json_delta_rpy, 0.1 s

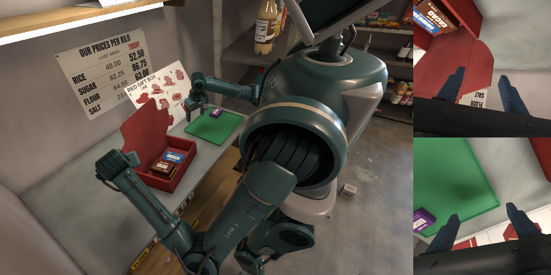R 506 -183 119, 20 -8 -98, 37 93 0, 76. L 525 263 202, 58 -41 -71, 57 82 0, 56. Base. Camera 51 514 698, 37 -65 -66, -89 -46 -5

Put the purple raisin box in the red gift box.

{"right": {"position": {"x": -2.7, "y": -25.6, "z": -1.8}, "rotation": {"roll": 0.1, "pitch": 0.2, "yaw": -9.3}}}
